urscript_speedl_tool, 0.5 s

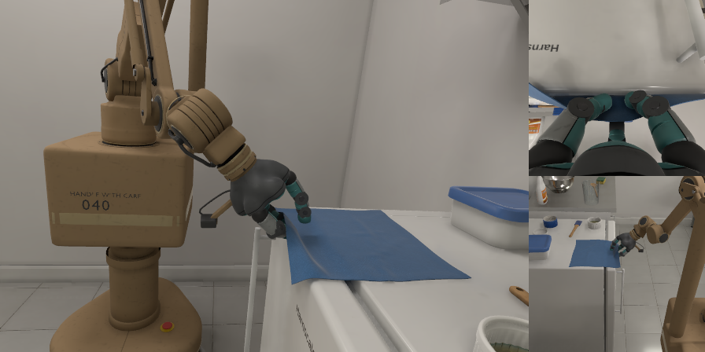R 60 198 479, 69 71 10, 22 -35 91, 23, tips 0 -19 120, 20 12 121, -19 11 123. Camera 1070, 2 25 97, 100 -9 0

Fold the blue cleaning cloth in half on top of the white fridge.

speedl(in_tool([0.005, -0.004, -0.002, 0.00, 0.00, 0.00]), a=5)
rq_move(244)
set_thumb([0.000, 0.001, -0.002])
set_index([-0.006, -0.004, -0.003])
set_middle([-0.002, 0.000, 0.000])
